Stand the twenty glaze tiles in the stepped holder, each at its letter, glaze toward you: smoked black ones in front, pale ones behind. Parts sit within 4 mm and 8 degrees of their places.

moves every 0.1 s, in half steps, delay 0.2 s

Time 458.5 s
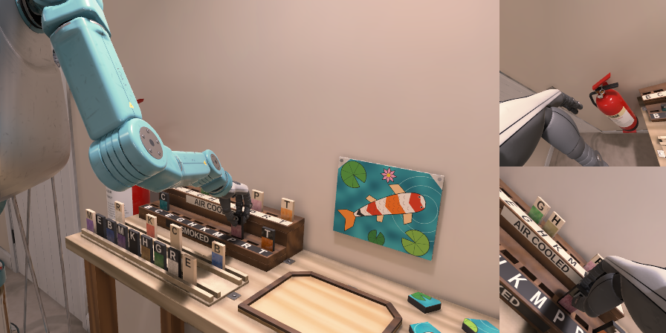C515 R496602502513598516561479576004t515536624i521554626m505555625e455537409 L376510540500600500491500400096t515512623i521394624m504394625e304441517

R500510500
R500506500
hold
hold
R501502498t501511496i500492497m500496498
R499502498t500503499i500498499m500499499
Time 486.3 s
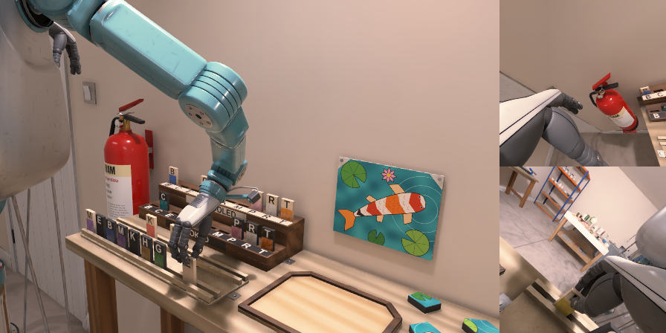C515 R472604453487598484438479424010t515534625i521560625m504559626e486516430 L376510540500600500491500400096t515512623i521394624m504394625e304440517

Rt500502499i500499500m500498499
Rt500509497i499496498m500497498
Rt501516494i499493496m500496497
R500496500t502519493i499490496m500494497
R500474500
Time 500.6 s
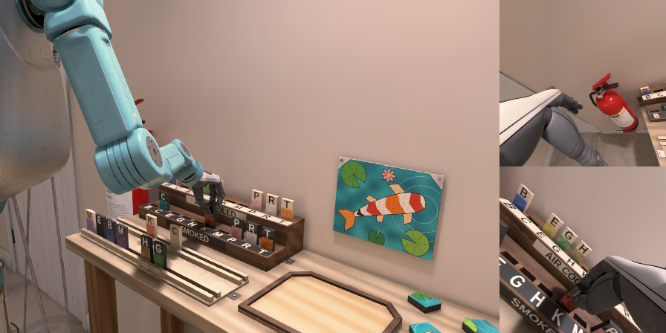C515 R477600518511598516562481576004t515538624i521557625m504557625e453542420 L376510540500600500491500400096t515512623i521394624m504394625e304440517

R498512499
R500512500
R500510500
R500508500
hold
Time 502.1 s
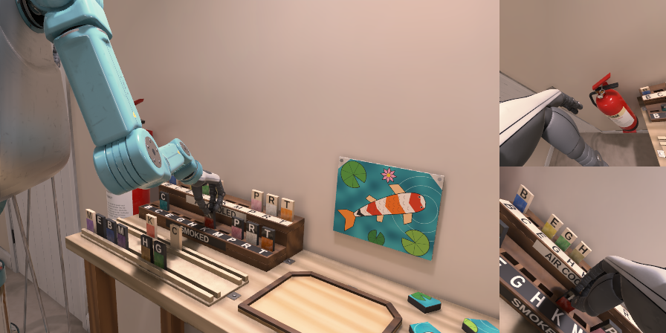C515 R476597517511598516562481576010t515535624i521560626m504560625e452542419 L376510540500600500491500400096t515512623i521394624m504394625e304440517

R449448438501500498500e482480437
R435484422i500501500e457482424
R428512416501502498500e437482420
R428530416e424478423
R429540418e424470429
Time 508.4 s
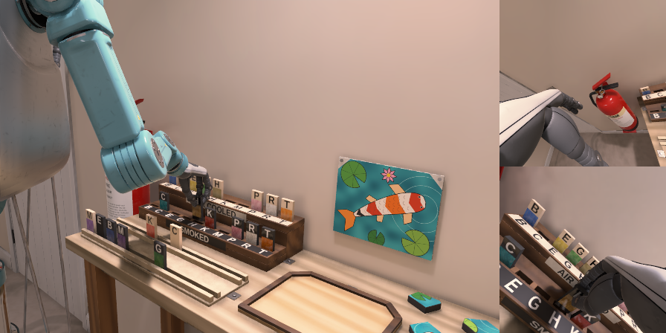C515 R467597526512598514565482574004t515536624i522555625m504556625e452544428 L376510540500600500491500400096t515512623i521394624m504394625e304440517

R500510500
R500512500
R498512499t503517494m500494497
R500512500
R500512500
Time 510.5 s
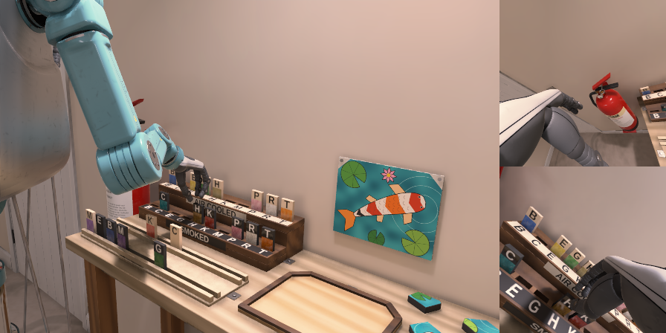C515 R464590525513598514566481573017t515530624i522563626m504563625e450545427 L376510540500600500491500400096t515512623i521394624m504394625e304440517

R407516439
R413528434502498499500
R417534431502496499500
R421536426e466480436
R426536423500498500500e491478450
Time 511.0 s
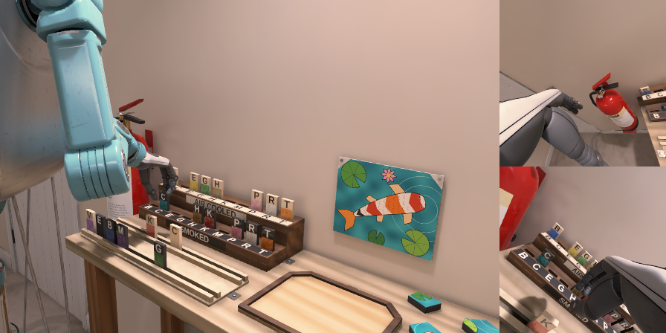C515 R440589510514598515564480574020t515529624i521564626m504564625e436545411 L376510540500600500491500400096t515512623i521394624m504394625e304440517

R440534433e499480460
R456528448500498500500
R475516472
hold
R498500499499500502500
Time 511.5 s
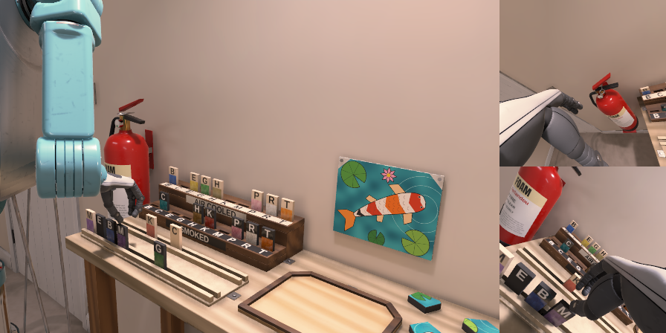C515 R424598493514598516562479575020t515529624i521564626m504564625e433540402 L376510540500600500491500400096t515512623i521394624m504394625e304440517

hold
hold
hold
hold
R502520501t500505500i500494500m500495500
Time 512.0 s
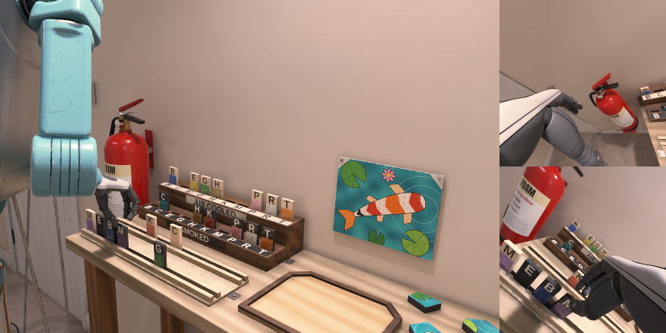C515 R423598493513598516562479575020t515529624i521564626m504564625e433540401 L376510540500600500491500400096t515512623i521394624m504394625e304440517

R502540499500498500500t500506500
R502544501i500493500m500495500
R500534500t500505500i500493500m500495500
R500518500t500505500i500493500m500495500
Rt500500499i500498499m500494500
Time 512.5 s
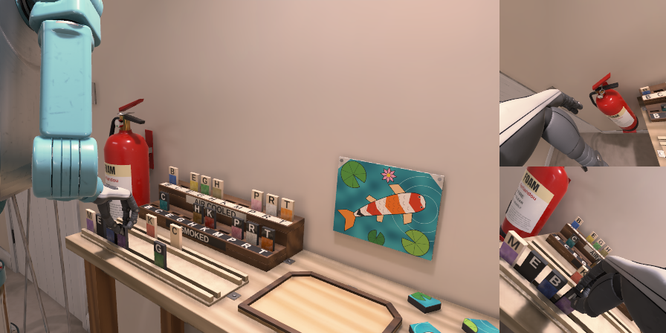C515 R424604493513598516562479576009t515534624i521559626m504559625e433541403 L376510540500600500491500400096t515512623i521394624m504394625e304440517

R500502500t501505498i500495498m501499499
Rt501512496i499491496m501498498
Rt502519494i499488495m501497497
R500498500t502518494m500495497
R500478500i499488495
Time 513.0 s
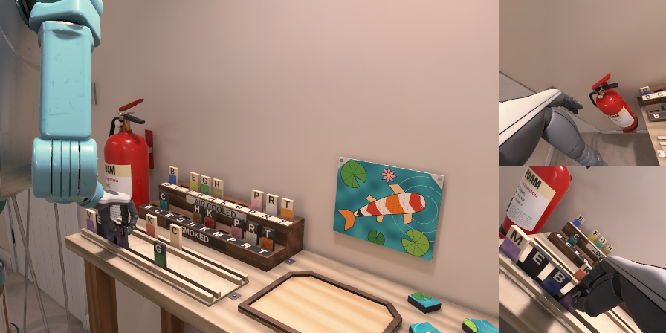C515 R424606493513598516562479576005t515535624i521555626m504556625e432541403 L376510540500600500491500400096t515512623i521394624m504394625e304440517

R502454501
R508428502e514492487
R517410505e522490489
R539410511e531490494
R562424517e543492504
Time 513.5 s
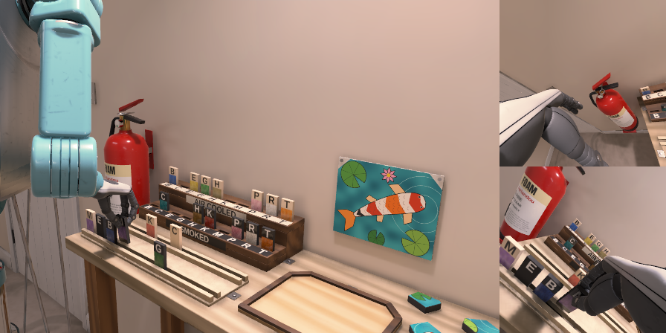C515 R425595493513598516562479576004t515536624i521555626m504556625e435539401 L376510540500600500491500400096t515512623i521394624m504394625e304440517

R581452523498500499500e559492512
R594476526e568488517
R602494529e572484518
R605504527500502500500e569480519
R603506527e567476521
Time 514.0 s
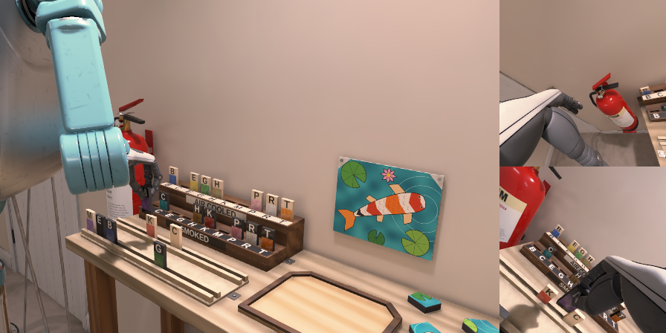C515 R441581498513598515562480576004t515536624i521555626m504556625e446537403 L376510540500600500491500400096t515512623i521394624m504394625e304440517

R602506529
R602510529500500500500
R603514527498500501500
R595528524
R583544523
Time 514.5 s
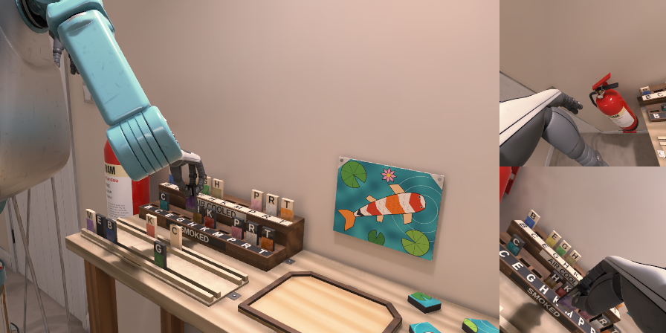C515 R471584506512598514562481576004t515536624i521555626m504556625e466530409 L376510540500600500491500400096t515512623i521394624m504394625e304440517

R556556516e508506525
R528556506e495512517
R508536500
R500514500
hold
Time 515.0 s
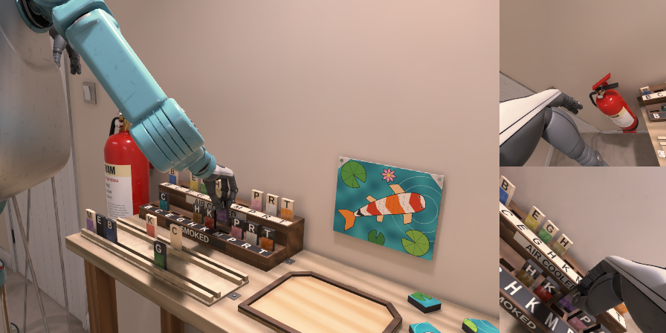C515 R486596510512598513562482576004t515536624i521555626m504556625e469531415 L376510540500600500491500400096t515512623i521394624m504394625e304440517

R500500500
hold
R500502500499502502500
R499506502499506504500
R501510502498508506500
R501510502
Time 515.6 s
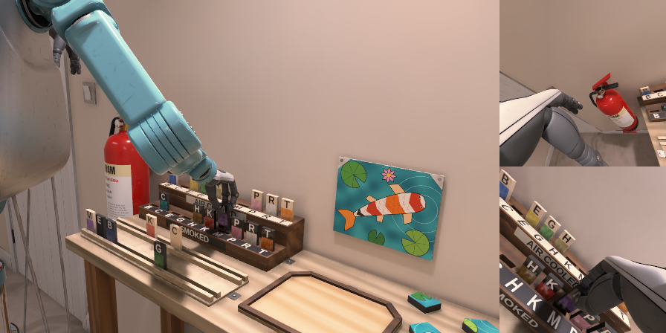C515 R486597510512598514563482576004t515536624i521555626m504556625e468531415 L376510540500600500491500400096t515512623i521394624m504394625e304440517

R500512500
R500512500
R500512500
R500512500
R500510500
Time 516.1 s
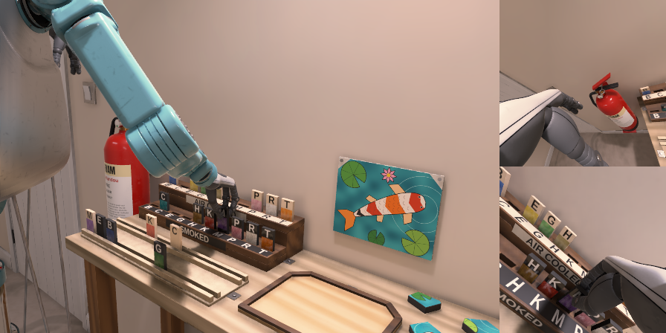C515 R487600510509599513566484574004t515536624i521555626m504556625e467533416 L376510540500600500491500400096t515512623i521394624m504394625e304440517

R500510500
R500512500
R500512500
R500508500
hold
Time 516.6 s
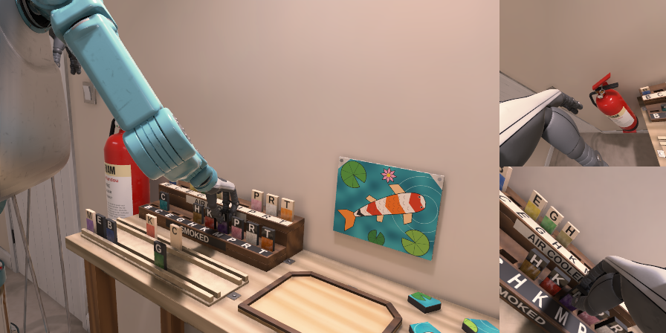C515 R487603510510599512566484574004t515536624i521555626m504556625e465534417 L376510540500600500491500400096t515512623i521394624m504394625e304440517

hold
R499502498t502511497i500493498m500497499
Rt500502500i500499500m500499500
Rt500499500i500501500m500501500
R498498499t500498500i500501500m500501500
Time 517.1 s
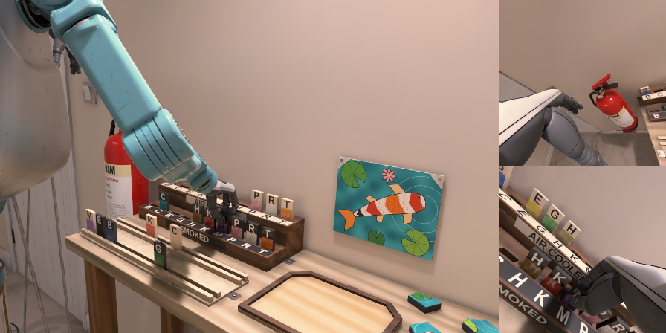C515 R487603510510599513566484574004t515536624i521555626m504556625e465534417 L376510540500600500491500400096t515512623i521394624m504394625e304440517

R498480499t500498499i500502499m500502499
R501454498t500498500i500502500m500503500
R496424493t500495500i500508500m500506500e533466480
R486408482501500498500i500507500
R466422459501498498500
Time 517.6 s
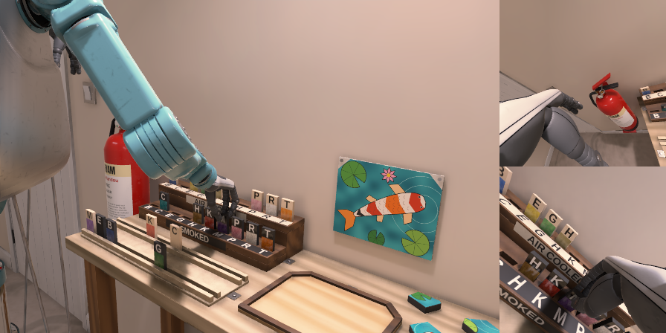C515 R486599510509599513566484574010t515533624i521558626m504559625e467533416 L376510540500600500491500400096t515512623i521394624m504394625e304440517

R447450437501498498500t501499500
R437486422501498498500
R432514417503498497500e441488421
R430534416
R429544418501498498500
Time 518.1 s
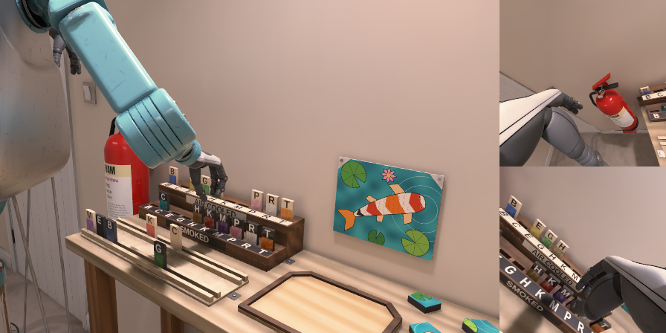C515 R475584495511598514564482574020t515529624i521565626m504564625e463524397 L376510540500600500491500400096t515512623i521394624m504394625e304440517

R431546419501498498500
R433546419502498499500e412480442
R443540430
R457534446
R476520473
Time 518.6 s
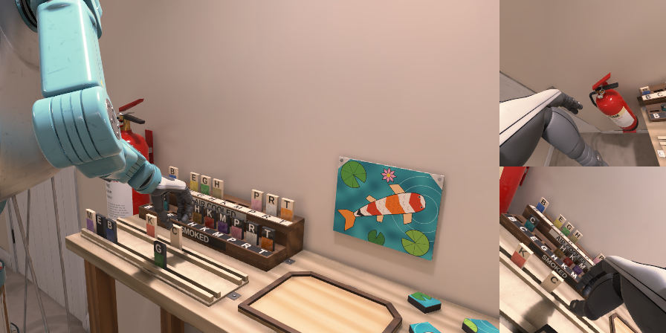C515 R457594474513598516563480575020t515529624i521565626m504564625e441520381 L376510540500600500491500400096t515512623i521394624m504394625e304440517

R490508491
hold
hold
hold
hold
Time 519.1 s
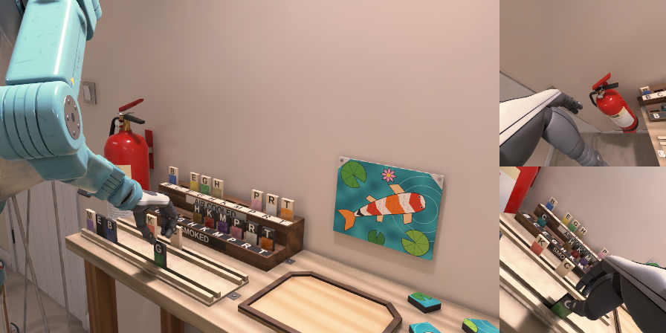C515 R452598469513598516563480575020t515529624i521565626m504564625e436520379 L376510540500600500491500400096t515512623i521394624m504394625e304440517

R502500501501500498500
hold
R502500501
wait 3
R500520500500498500500t500505500i500494500m500495500
R500538500
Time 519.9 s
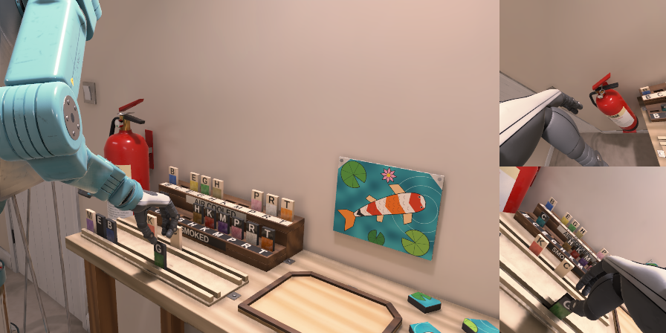C515 R453598469513598516563479575020t515529624i521565626m504564625e435520379 L376510540500600500491500400096t515512623i521394624m504394625e304440517

R500542500500498500500t500505500i500493500m500495500
R500534500t500505500i500493500m500495500
R500520500t500504500i500493499m500495500
Rt499500500i500497499m500495500
Rt500505498i500496498m500499499
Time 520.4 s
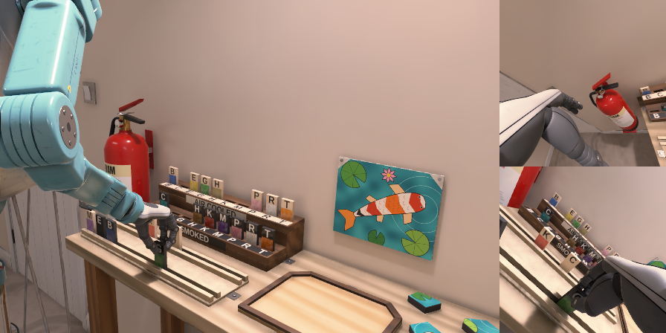C515 R453606469513598516562479576007t515535625i521556626m504557625e433524382 L376510540500600500491500400096t515512623i521394624m504394625e304440517

Rt501512496i499492497m500499498
Rt502519494i499489496m501497498
R500496500t502518494i499488496m501495498
R500478500e519488493
R502454501e529478487
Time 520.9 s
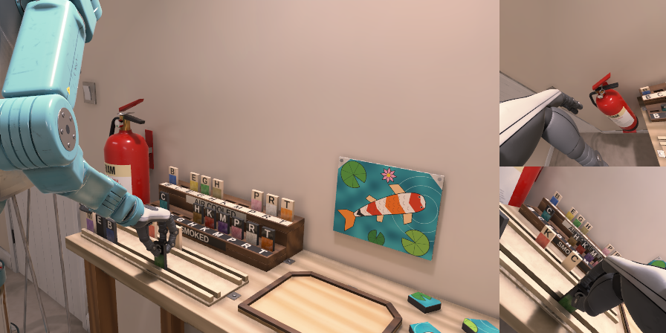C515 R453606469513598516562479576004t515536624i521555626m504557625e433524382 L376510540500600500491500400096t515512623i521394624m504394625e304440517

R502428507i498488495
R501410517
R501410540498500501500
R503424563
R507452585e547550561
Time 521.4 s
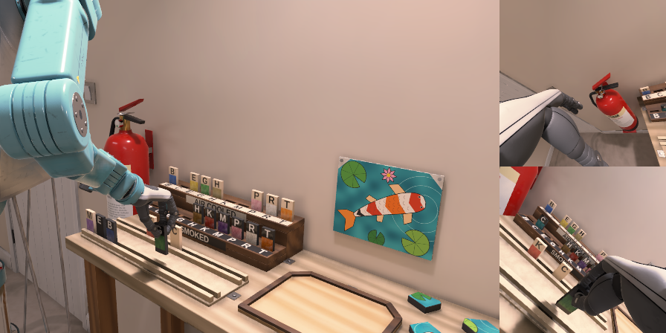C515 R453590472513598516562479576004t515536624i521555626m505556625e441518380 L376510540500600500491500400096t515512623i521394624m504394625e304440517

R509476600e539570582
R510494607e527576597
R508502606e517570602
R508506606499500502500
R508508606
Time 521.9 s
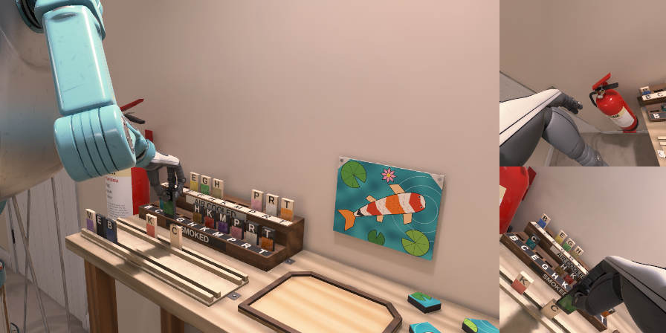C515 R455582496513598515562480576004t515536624i521555626m505556625e450534401 L376510540500600500491500400096t515512623i521394624m504394625e304440517

R508510606499502502500
R508514604
R505528599500500500500e495524598
R507544587
R505554557500500500500
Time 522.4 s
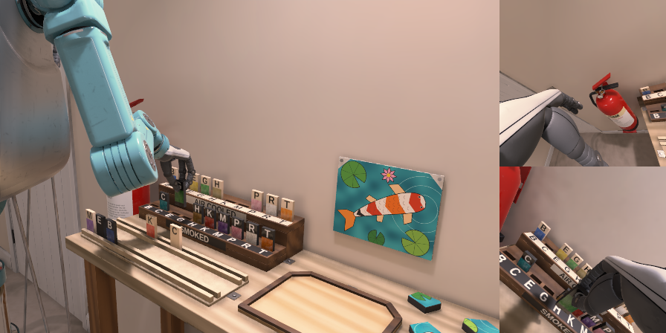C515 R457585523512598514563482576004t515536624i521555626m505556625e450545428 L376510540500600500491500400096t515512623i521394624m504394625e304440517

R503556528
R500536508
R499514502
hold
hold
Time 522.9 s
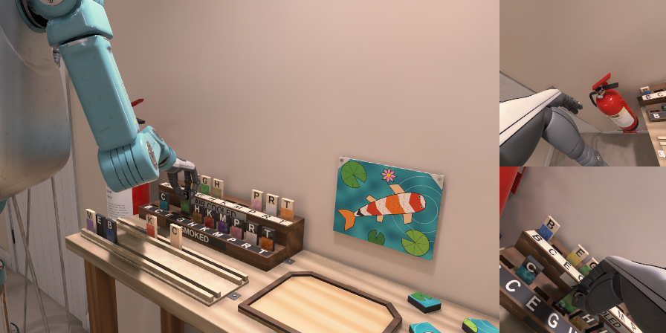C515 R458596534512598513563482576004t515536624i521555626m505556625e447547436 L376510540500600500491500400096t515512623i521394624m504394625e304440517

hold
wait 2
R499498498
Rt504517493m500495497
R500500500
hold
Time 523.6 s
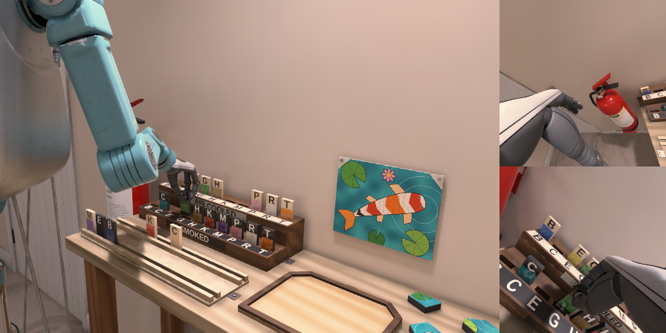C515 R458596534512598514563482576004t515536624i521555626m505556625e447547436 L376510540500600500491500400096t515512623i521394624m504394625e304440517

hold
hold
R500502500502500501500
R500506500504500499500
R502510499506500500500
R502512499506500500500
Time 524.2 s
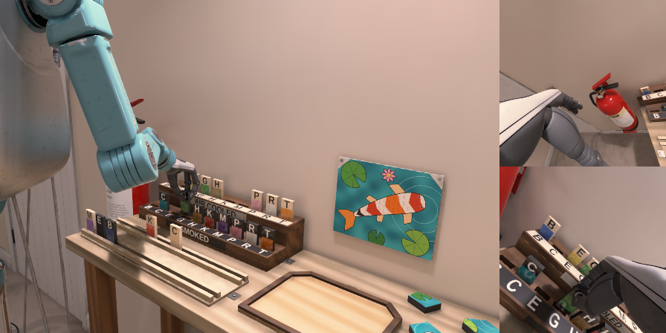C515 R458596534512598514563482576004t516536624i521555626m504556624e447547436 L376510540500600500491500400096t515512623i521394624m504394625e304440517

R500512500
R498512499
R500512500
R500512500
R500512500
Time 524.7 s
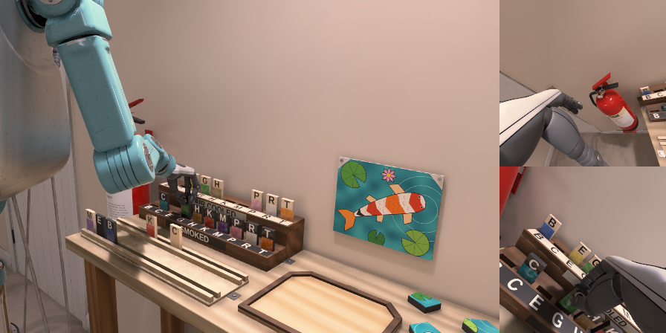C515 R458599534512598518563479575004t516536624i521555626m504556624e446548435 L376510540500600500491500400096t515512623i521394624m504394625e304440517

R500512500
R500512500
R500512500
R500508500
hold
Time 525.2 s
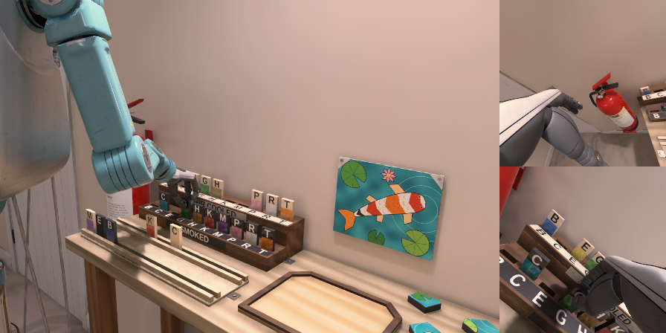C515 R458603534512598518563479575004t516536624i521555626m504556624e445548435 L376510540500600500491500400096t515512623i521394624m504394625e304440517

Rt502517494
hold
hold
R499502498t502512496i500492497m500497499
Rt501504499i500498499m500499500
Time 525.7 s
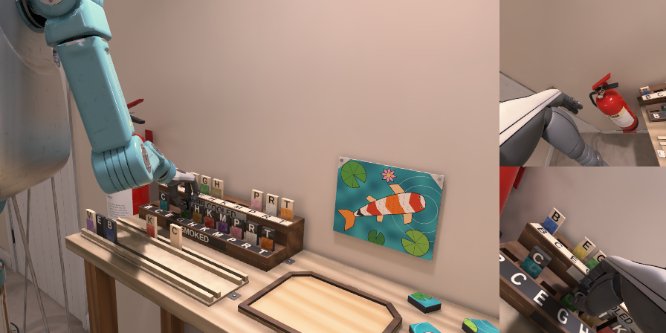C515 R458604534512598518563479575004t515536624i520555626m504556624e444548435 L376510540500600500491500400096t515512623i521394624m504394625e304440517

Rt500499500i500501500m500501500
R500498500t500499500i499501500m500501500
R500478500t500498500i500502500m500502500
R499452498t500498500i500502500m500503500
R490428491t500494500i500507500m500506500e518494486
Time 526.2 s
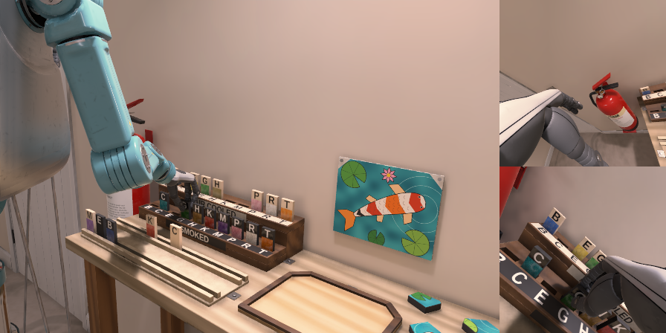C515 R458603534512598518563479575007t515534624i520557626m504557625e445548435 L376510540500600500491500400096t515512623i521394624m504394625e304440517

R479420478t500496500i500507500
R461446454498500499500
R444482432m500502500
R433516419498500499500
R433534421499500498500e461492431
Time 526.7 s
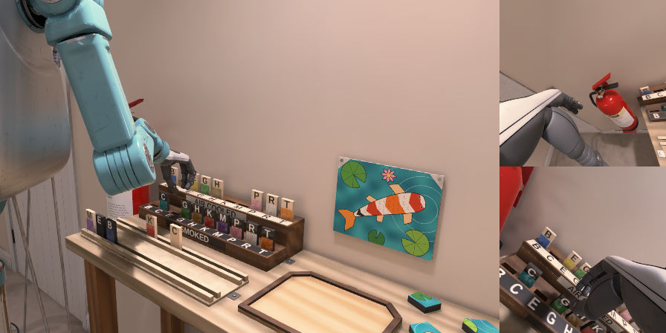C515 R452588527512598517563479575019t515530624i521564626m504563625e444547426 L376510540500600500491500400096t515512623i521394624m504394625e304440517

R447546437
R464550459498500499500
R481534478
hold
hold
